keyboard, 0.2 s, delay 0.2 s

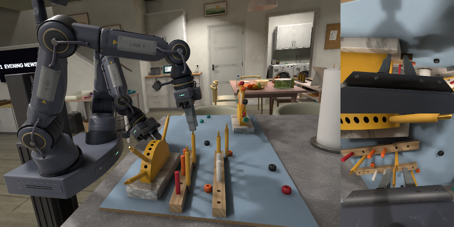R 58 202 628, 17 98 -4, 25 0 97, 30. L -45 306 702, 64 68 -35, 47 2 88, 30. Base. Camera 361, -2 25 97, 100 7 0

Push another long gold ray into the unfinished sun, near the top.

R> f22 L> x1
